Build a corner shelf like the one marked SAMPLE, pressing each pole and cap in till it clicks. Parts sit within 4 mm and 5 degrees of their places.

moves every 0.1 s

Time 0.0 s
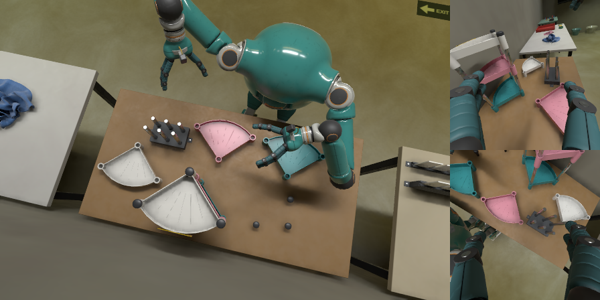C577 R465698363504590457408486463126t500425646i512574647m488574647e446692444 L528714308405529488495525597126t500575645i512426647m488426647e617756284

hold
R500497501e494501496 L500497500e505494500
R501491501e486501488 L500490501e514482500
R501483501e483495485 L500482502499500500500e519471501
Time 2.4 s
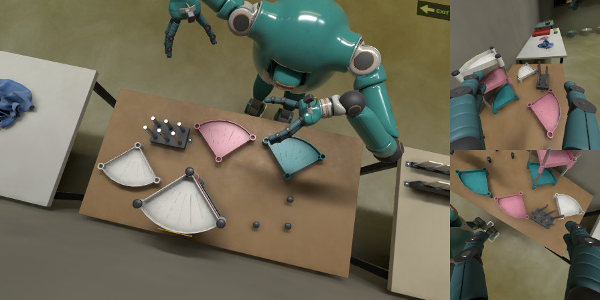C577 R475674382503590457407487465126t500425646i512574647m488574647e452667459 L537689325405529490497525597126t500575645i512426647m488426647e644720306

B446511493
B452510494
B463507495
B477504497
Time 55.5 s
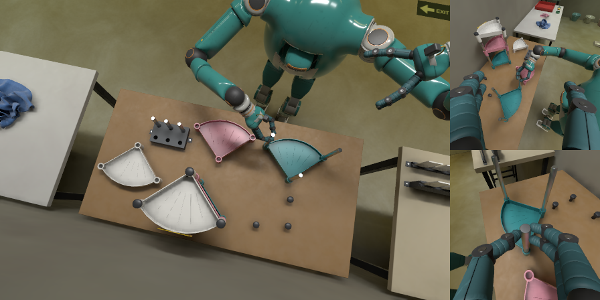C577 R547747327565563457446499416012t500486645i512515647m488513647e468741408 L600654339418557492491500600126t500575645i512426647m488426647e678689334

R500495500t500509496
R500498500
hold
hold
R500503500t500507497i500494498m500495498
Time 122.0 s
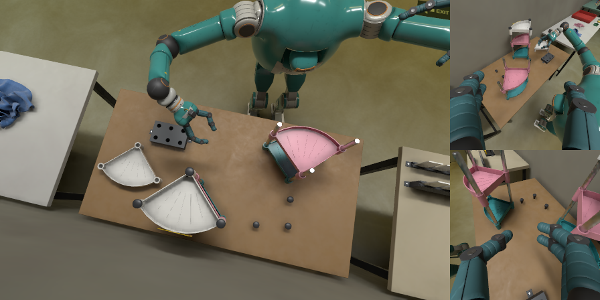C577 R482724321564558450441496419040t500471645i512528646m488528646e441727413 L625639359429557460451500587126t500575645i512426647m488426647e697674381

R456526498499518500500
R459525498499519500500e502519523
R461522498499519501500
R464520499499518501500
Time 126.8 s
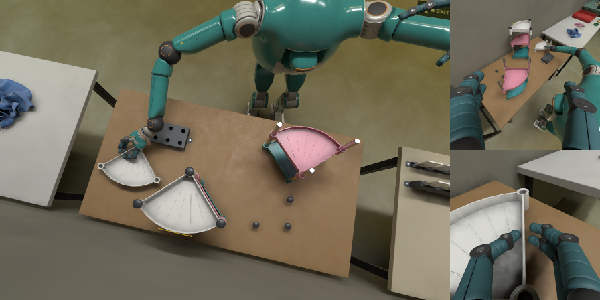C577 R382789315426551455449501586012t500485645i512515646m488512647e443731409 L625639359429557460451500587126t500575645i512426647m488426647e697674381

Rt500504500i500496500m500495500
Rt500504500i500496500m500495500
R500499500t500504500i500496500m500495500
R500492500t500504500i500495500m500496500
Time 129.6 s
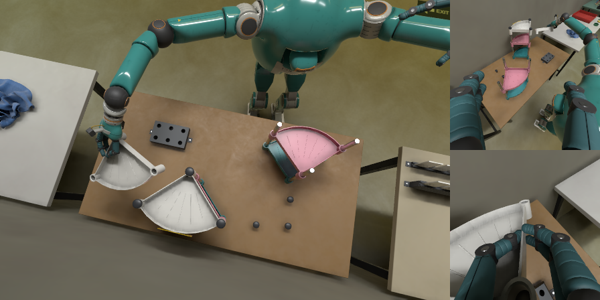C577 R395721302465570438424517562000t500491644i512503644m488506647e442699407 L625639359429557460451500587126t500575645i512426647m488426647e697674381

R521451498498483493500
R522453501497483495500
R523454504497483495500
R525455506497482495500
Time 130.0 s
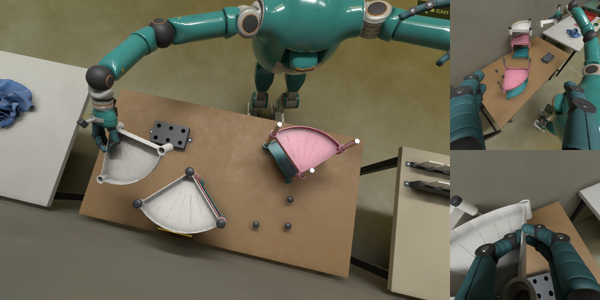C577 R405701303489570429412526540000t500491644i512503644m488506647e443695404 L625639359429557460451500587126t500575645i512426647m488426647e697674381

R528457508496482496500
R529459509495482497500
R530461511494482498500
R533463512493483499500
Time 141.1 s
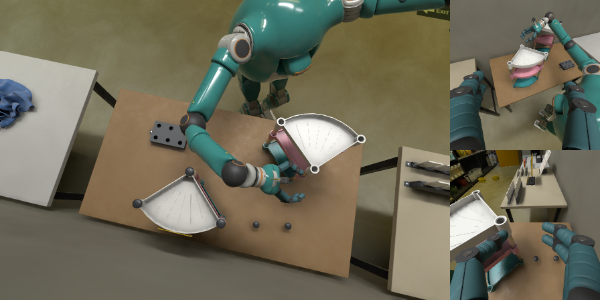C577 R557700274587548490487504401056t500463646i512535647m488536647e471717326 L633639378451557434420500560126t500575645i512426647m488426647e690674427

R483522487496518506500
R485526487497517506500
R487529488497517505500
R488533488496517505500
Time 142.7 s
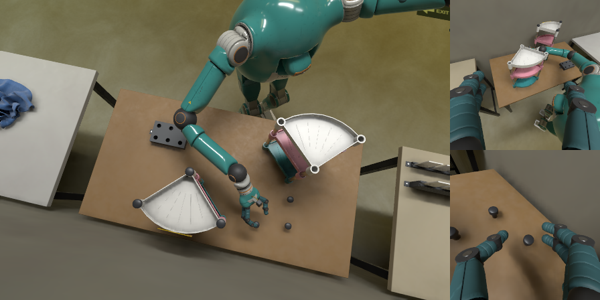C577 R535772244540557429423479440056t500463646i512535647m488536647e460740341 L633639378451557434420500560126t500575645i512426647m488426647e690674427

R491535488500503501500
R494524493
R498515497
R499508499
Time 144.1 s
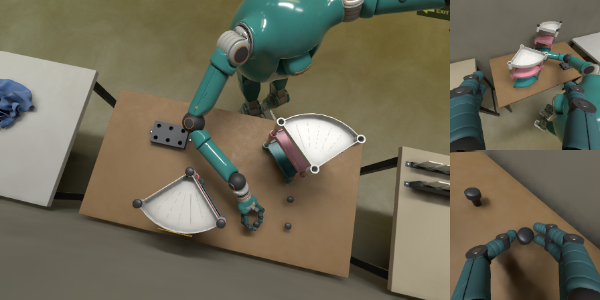C577 R535788238538557427422479442027t500478645i512522646m488522646e467748340 L633639378451557434420500560126t500575645i512426647m488426647e690674427

Rt500504499i500497499m500497499
Rt500510497i500492498m500492498
Rt500501500i500499500m500499500
Rt500505498i500497499m500494498
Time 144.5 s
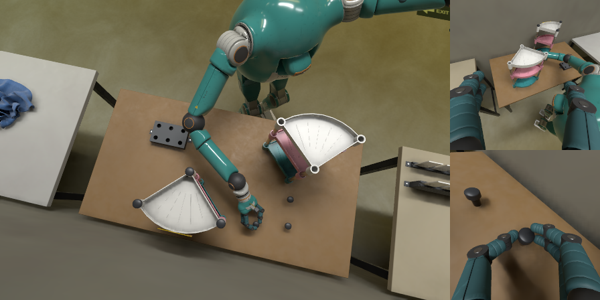C577 R535788238538557427422479442022t500481645i512517645m488521647e467748340 L633639378451557434420500560126t500575645i512426647m488426647e690674427

Rt500510496i500495498m500489496
Rt500512496i500493498
hold
Rm500488497
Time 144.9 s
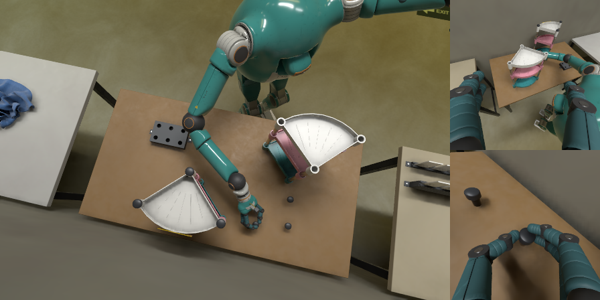C577 R535788238538557427422479442016t500483644i512511644m488522646e467748340 L633639378451557434420500560126t500575645i512426647m488426647e690674427

Rt500508497i500499500m500489497
R500499500t500505499i500502501m500490498
R500492500t500502499i500504501m500492498
R501483501t500501500i500505502m500493499
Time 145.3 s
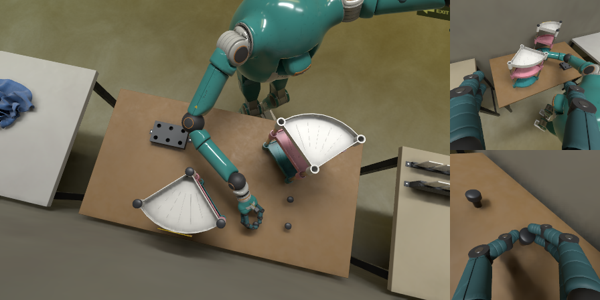C577 R535786238538557427422478442018t500482645i512513644m488522647e466747340 L633639378451557434420500560126t500575645i512426647m488426647e690674427

R504473506t500501500i500505502m500494499
R507466512501499500500t500501500m500495499
R509459518t500501500i500503501m500496499
R511456521500498500500t500501500
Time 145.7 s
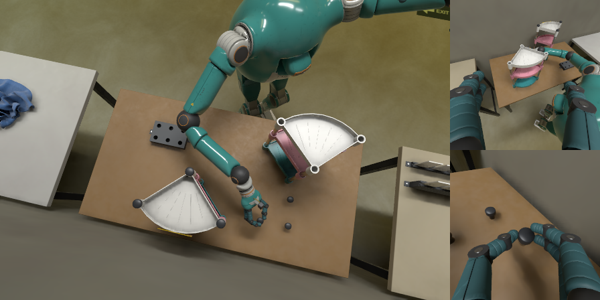C577 R538770244539557428422479441022t500481646i512517646m488521647e462742339 L633639378451557434420500560126t500575645i512426647m488426647e690674427

R512455523500498500500m500497499
R512454524500497500500t500500499i500501500
R511455525501496500500i500501500
R510455525501496499500e493480498
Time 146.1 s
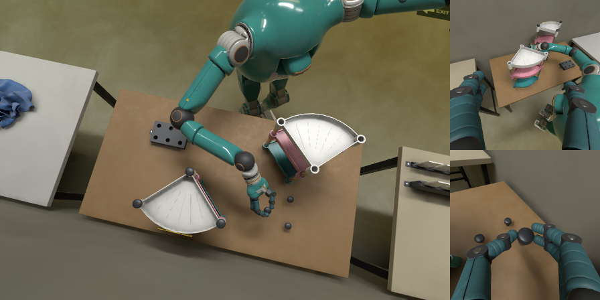C577 R542750255542558430425479437023t500479645i512519646m488521647e458732339 L633639378451557434420500560126t500575645i512426647m488426647e690674427

R510455525500495499500t500503499m500497499
R509455525500493500500t500506498i500497499m500494498
R509454525500492500500t500510497i500494498m500491497
R508455526501492500500t500512497i500492498m500490497
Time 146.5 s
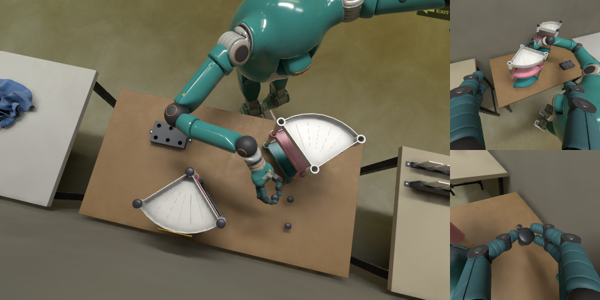C577 R546730267549557434432479430019t500482645i512515645m488521646e455722338 L633639378451557434420500560126t500575645i512426647m488426647e690674427

R507455526500490500500t500510497i500495498
R507455527500489499500t500507498i500498500m500491498
R506456527501488499500t500504499i500502501m500492498
R506456528500486500500t500502499i500504501m500493498
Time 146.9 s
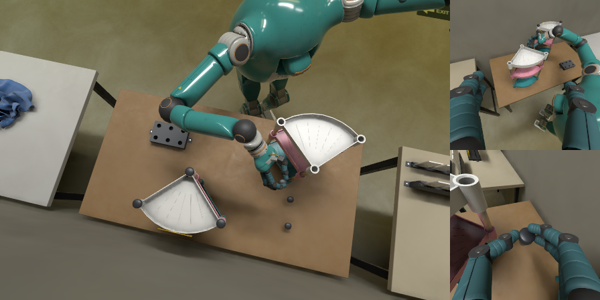C577 R549711279560557444445479419018t500482645i512513645m488522647e452712339 L633639378451557434420500560126t500575645i512426647m488426647e690674427

R505457529500484500500t500501500i500504501m500494498e501487499
R504458530500484500500t500501500i500504501m500495499e502489498
R503460531501483499500t500501500i500503501
R502461533501482499500t500501500m500496499
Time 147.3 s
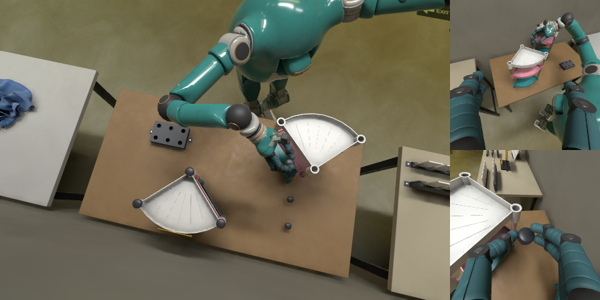C577 R550693293572557461467479408021t500481646i512517646m488521647e453706339 L633639378451557434420500560126t500575645i512426647m488426647e690674427

R501464535500482500500m500497499
R499469536500482500500t500501499i500502500
R497476538500483499500
R495483540500484499500
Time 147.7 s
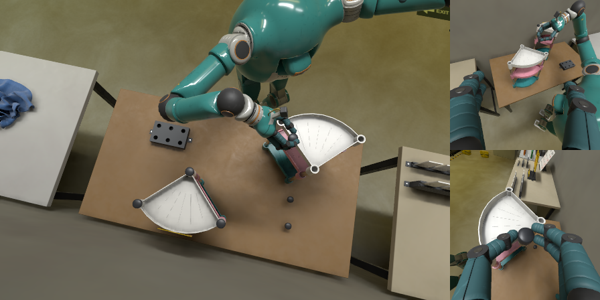C577 R549681310580557480491478403023t500480645i512519646m488521647e454703337 L633639378451557434420500560126t500575645i512426647m488426647e690674427

R492492541501485500500t500502499i500499500m500497499
R491499539501486500500t500505499i500497500m500495499
R492508531500489500500t500509498i500495499m500492498
R494515521500493500500i500495499
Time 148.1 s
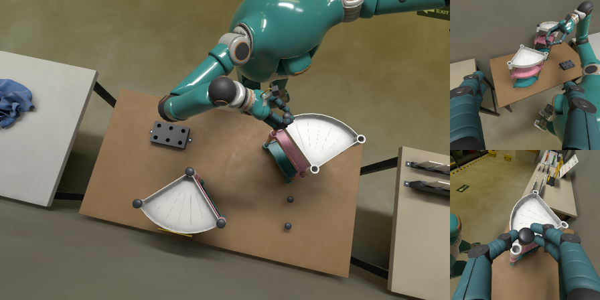C577 R546682326582557495509478403020t500482645i512516646m488521647e453707339 L633639378451557434420500560126t500575645i512426647m488426647e690674427

R496516510501496500500t500506498i500497499
R499513503t500503499i500501500m500493498
R500507500t500502499m500494498
R500502500t500501500i500503501m500495499
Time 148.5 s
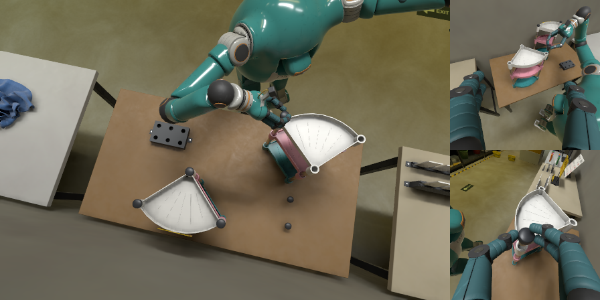C577 R545687327582557497511479403020t500481645i512515645m488521647e453713339 L633639378451557434420500560126t500575645i512426647m488426647e690674427

R500500500
Rm500496499
Rt500502499i500502500
Rm500497499
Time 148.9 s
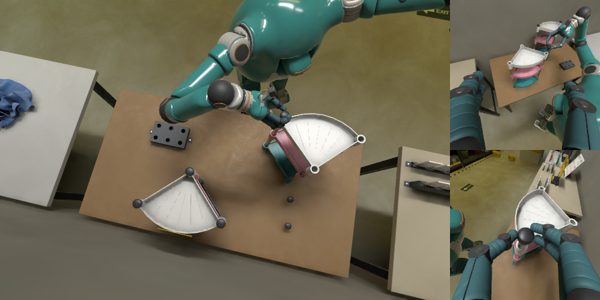C577 R545687327582557497511479403022t500480646i512517646m488521647e453713339 L633639378451557434420500560126t500575645i512426647m488426647e690674427

Rt500502499
hold
hold
R500507500499500498500
R500514500497500497500
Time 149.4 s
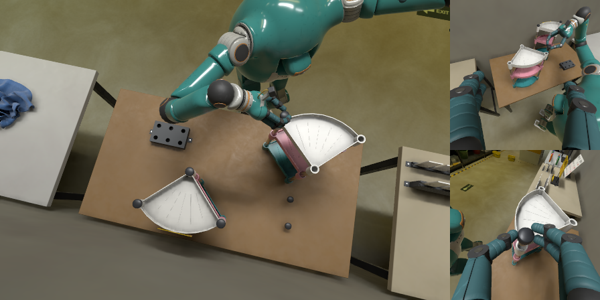C577 R545688327583556497511478403022t500480646i512518646m488521647e453715339 L633639378451557434420500560126t500575645i512426647m488426647e690674427

R500516500497500497500
R500514500
R500514500500500499500
R500514500
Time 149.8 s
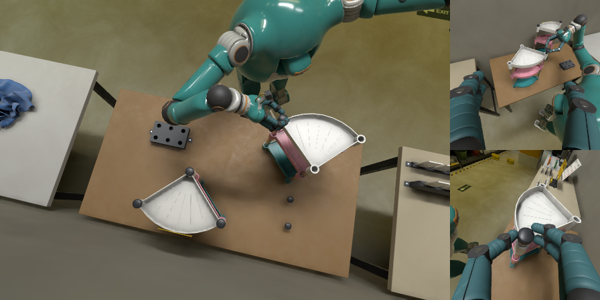C577 R545694327584554495510475404022t500480646i512518646m488521647e452723341 L633639378451557434420500560126t500575645i512426647m488426647e690674427

R500513500
R500511500
R500507500
hold
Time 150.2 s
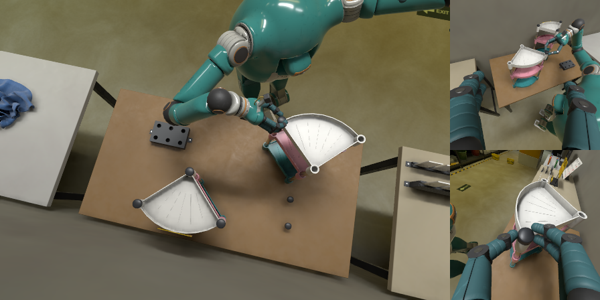C577 R545699327584553495510475404022t500480646i512518646m488521647e452728342 L633639378451557434420500560126t500575645i512426647m488426647e690674427

hold
Rm500498499
R500501500t500501500m500499500
Rt500499500i500501500m500501500
Rt500497500i500503500m500502500
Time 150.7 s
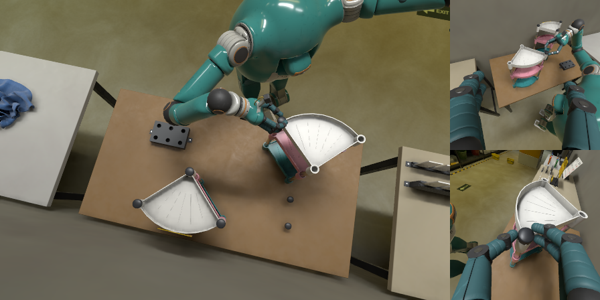C577 R545699327584553495510475404024t500479646i512519646m488522647e452728342 L633639378451557434420500560126t500575645i512426647m488426647e690674427

Rt500496500i500504500m500503500
R500498500t500495500i500505500m500505500
R500490500t500495500i500505501m500504500
R500481498m500502500
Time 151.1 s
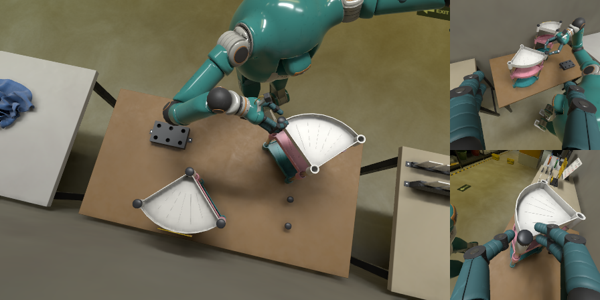C577 R545696327584553495510475404034t500474646i512524646m488526647e452726341 L632639378451557434420500560126t500575645i512426647m488426647e690674427

R500483490
R500490483
R500498484i500501500
R500504489
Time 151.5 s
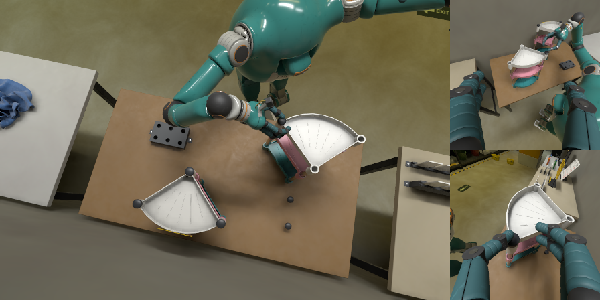C577 R545693321584554496510476404036t500473646i512525647m488526647e454721339 L633639378451557434420500560126t500575645i512426647m488426647e690674427

R500509494
R500511498500500501500
R500511499501500503500
R500513498501500504500
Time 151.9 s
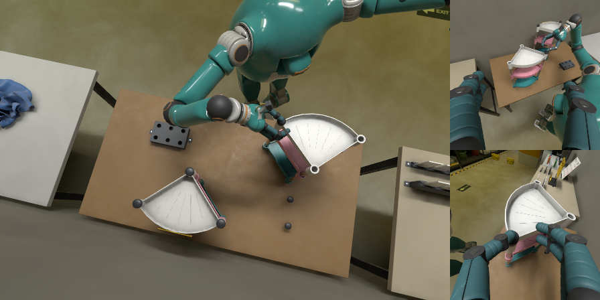C577 R545695321584554496511477403032t500477644i512526647m488526647e454723340 L633639379451557434420500560126t500575645i512426647m488426647e690674427

R500513497t500496501
R500511497t500494502
R501503498499500501500t500493502
R501495499498500499500t500492503
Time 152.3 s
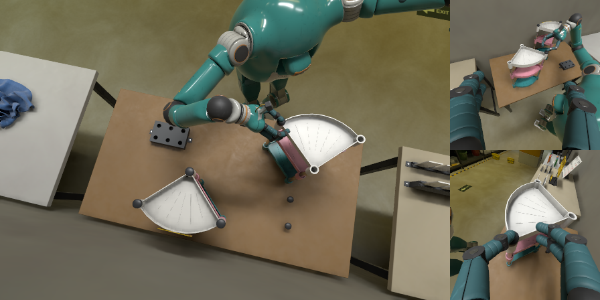C577 R545695320584554497511477403035t500474645i512526647m488526647e454723339 L633640378451557434420500560126t500575645i512426647m488426647e690674427

R501491502t500493502
R500490506498500499500
R499496515t500501500
R499504521t500503499
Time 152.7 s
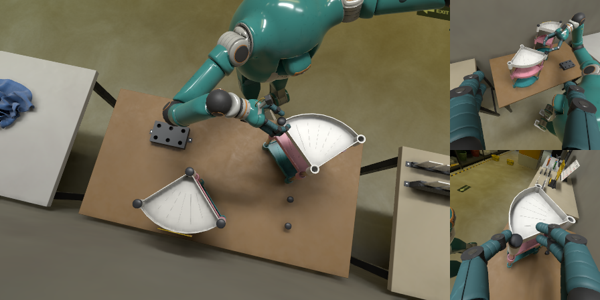C577 R545693325585553495510475404039t500470646i512526647m488526647e453722339 L633639378451557434420500560126t500575645i512426647m488426647e690674427

R500514516
R499521507
R499516502
hold
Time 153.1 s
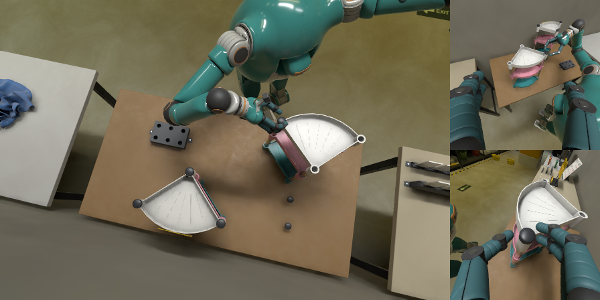C577 R544699328585553495510475404037t500472645i512526647m488526647e452728342 L632639378451557434420500560126t500575645i512426647m488426647e690674427

R500501500
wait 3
R500501500t500505500i500495500m500494500
R500502500
Rt500505500i500495500
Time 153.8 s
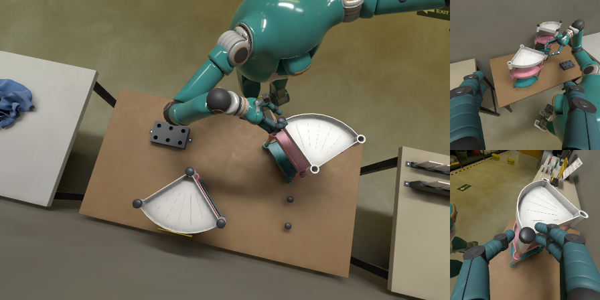C577 R544699328585553495510475404030t500476645i512523647m488523647e452729342 L633639378451557434420500560126t500575645i512426647m488426647e690674427

Rt500501499i500499499m500498499
Rt500503499i500498499m500496499
Rt500507497i500495498m500494497
Rt500508497i500494498m500493497
Rt500508498i500493499m500492498
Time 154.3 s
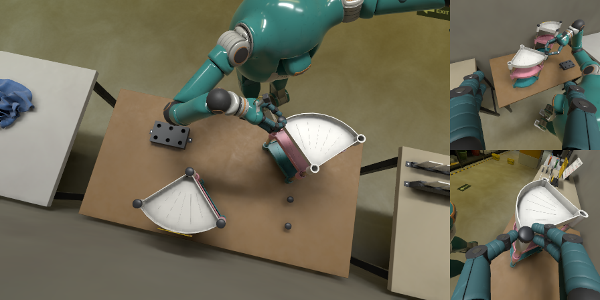C577 R544700328585553495510475404021t500481644i512517645m488520646e452729342 L633639378451557434420500560126t500575645i512426647m488426647e690674427

Rt500503500i500498500m500495499
R500499500m500494499
R500496500t500503499i500500501m500492498
R500493500t500502500i500501501m500495499
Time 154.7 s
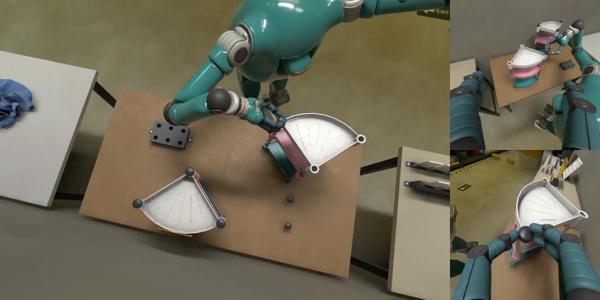C577 R544699328585553495510475404019t500482644i512515645m488520646e452728342 L632639378451557434420500560126t500575645i512426647m488426647e690674427

R500494500t500501500
Ri500502500m500497499
Ri500501500m500496500
Rt500501500m500497500
Ri500501501
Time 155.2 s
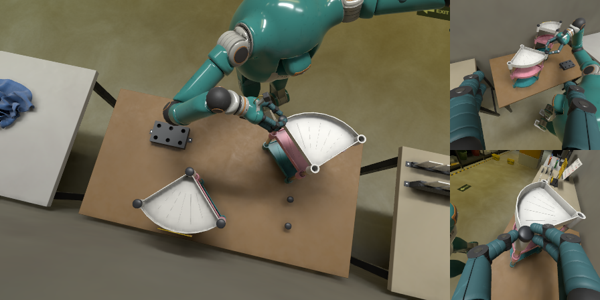C577 R544698328585553495510475404020t500481645i512516646m488519647e452727342 L632639378451557434420500560126t500575645i512426647m488426647e690674427

Rt500500501m500498499
hold
Ri500501500
R500501500m500499500
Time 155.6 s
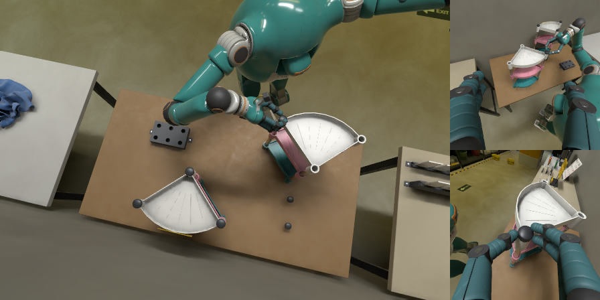C577 R544698328585553495510475404021t500481646i512517646m488519646e452727342 L633639378451557434420500560126t500575645i512426647m488426647e690674427

R500504500
R501507501t500499500m500501500
Rt500497500i500502500m500502500
R500501500t500496500i500504500m500504500
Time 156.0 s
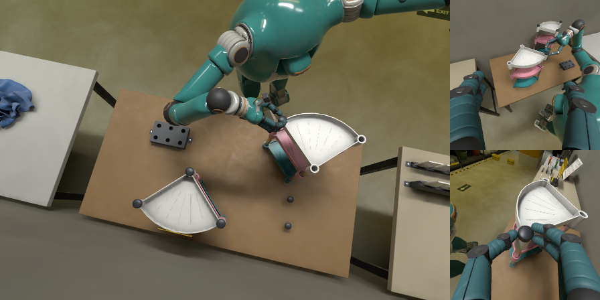C577 R544699328585553495510475404024t500479646i512519646m488520647e452729342 L632639378451557434420500560126t500575645i512426647m488426647e690674427

R497493500t500495500i500505500m500505500
R493485500t500491500i500510500m500509500
R491479500i500509500
R493477500
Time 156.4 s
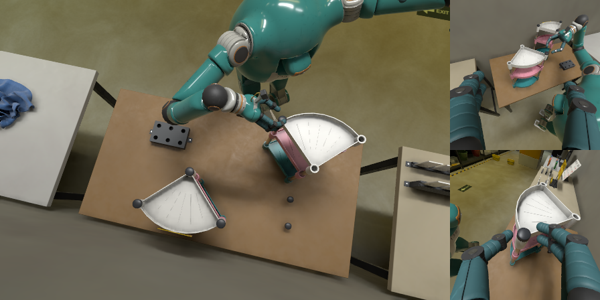C577 R542693328585553495510475404041t500471646i512528646m488528647e452725342 L632639378451557434420500560126t500575645i512426647m488426647e690674427

R499475500
R505476499
R508482499
R508488499
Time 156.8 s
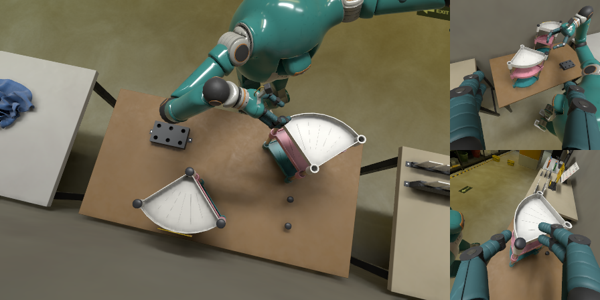C577 R544684328584553496511475404043t500469646i512530646m488530647e452715339 L633639378451557434420500560126t500575645i512426647m488426647e690674427

R505494500
hold
R500500500
hold
B501500499
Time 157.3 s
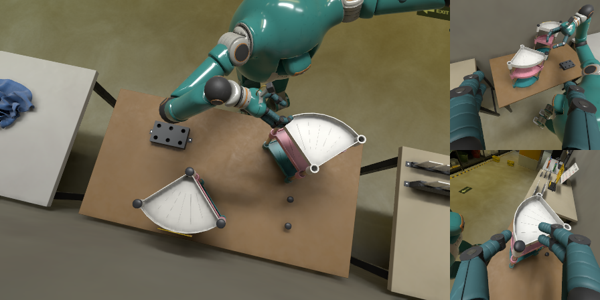C577 R544683328585553495510475404043t500469646i512530646m488530647e453713339 L633639378451557434420500560126t500575645i512426647m488426647e690674427

B506497489
B516490471
B525484455
B530480446
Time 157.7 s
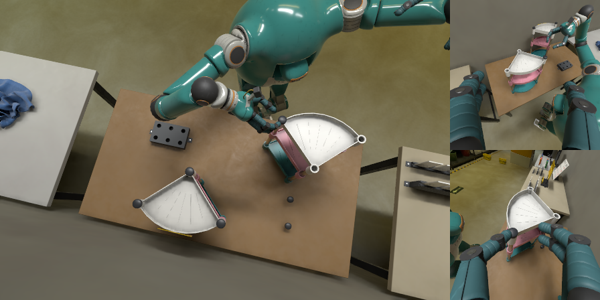C577 R533683321584553487501475403043t500469646i512530646m488530647e444713340 L625639362445557439426500567126t500575645i512426647m488426647e688674410

B530481447
B524485458
B513492476
hold
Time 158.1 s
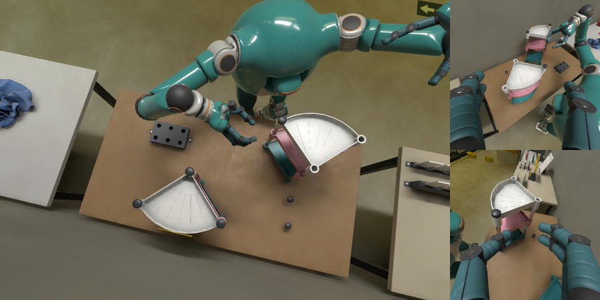C577 R518683313582553478490476403043t500469646i512530646m488530647e431713343 L615640344439558446434500575126t500575645i512426647m488426647e681674381

hold
hold
hold
hold
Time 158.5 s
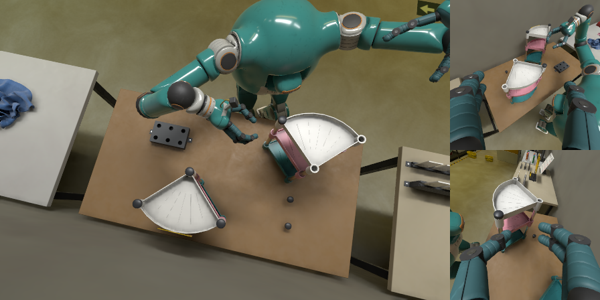C577 R519683314582553479491475404043t500469646i512530646m488530647e432713344 L616639346439557446434500575126t500575645i512426647m488426647e682674382

hold
hold
hold
hold
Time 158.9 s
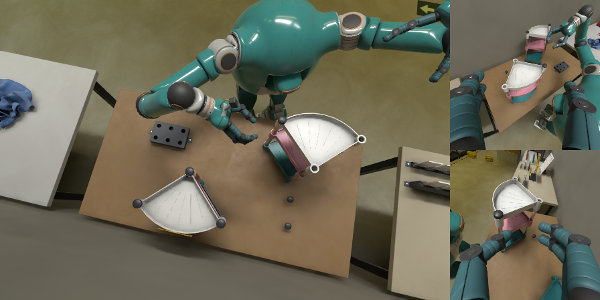C577 R519683314582553479491475404043t500469646i512530646m488530647e431713344 L616639346439557446434500575126t500575645i512426647m488426647e682674382

hold
R503505495500501500500t500494500i500506500m500506500
R507512489
R510520483500502500500
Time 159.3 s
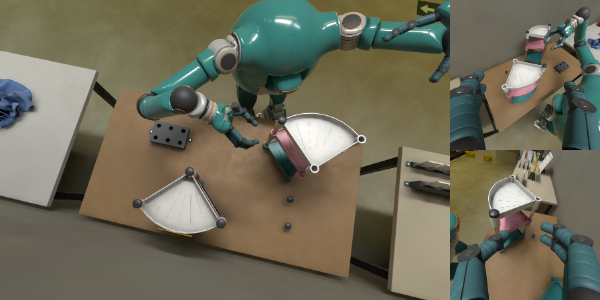C577 R521686311582553478490475404052t500465646i512534646m488534647e432714343 L616639346439557446434500575126t500575645i512426647m488426647e682674382

R513525478500504500500
R515531474500506500500
R517535472500507500500m500501500
R518537471500507500500
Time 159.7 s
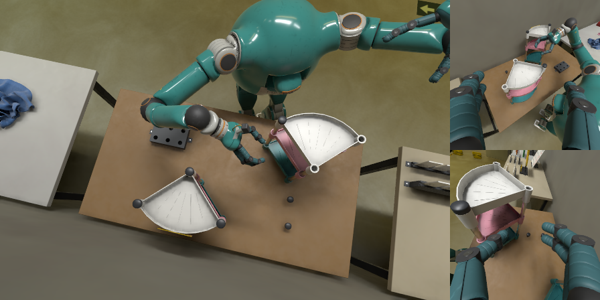C577 R528700299579553471481476405055t500464646i512535646m488535647e433719342 L616639345439557446434500575126t500575645i512426647m488426647e682674382

R518537470500508500500
R518537470500508500500
R518537471500509500500
R518537470500509500500
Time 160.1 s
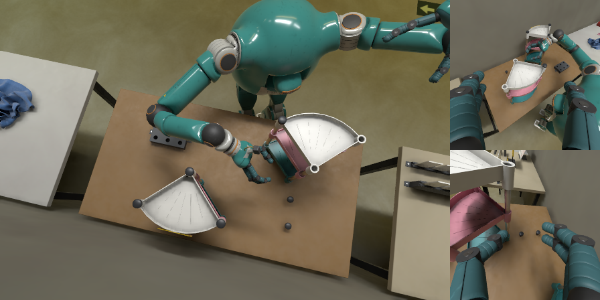C577 R537716286575553462470476408055t500464646i512535646m488536647e437726339 L616639345439557446434500575126t500575645i512426647m488426647e682674382

R518537470500509500500
R518537471500510500500
R518537471500510500500
R518538471500510500500
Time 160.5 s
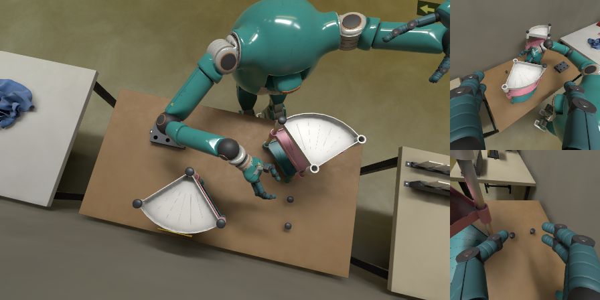C577 R545732272570553452457477413055t500464646i512535646m488536647e445734334 L616639345439558446434500575126t500575645i512426647m488426647e682674382

R518538472500509500500
R518538473500509500500
R517539473500509500500e527527494
R518540474500508500500
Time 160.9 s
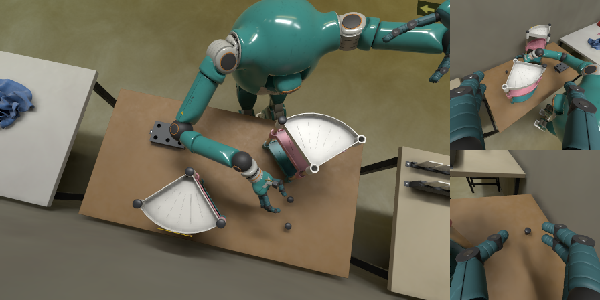C577 R553749260563553443446477419055t500464646i512535646m488536647e455744331 L616639345439557446434500575126t500575645i512426647m488426647e682674382

R518540475500508500500
R518539474500508500500
R519539474500507500500
R518539476500506500500
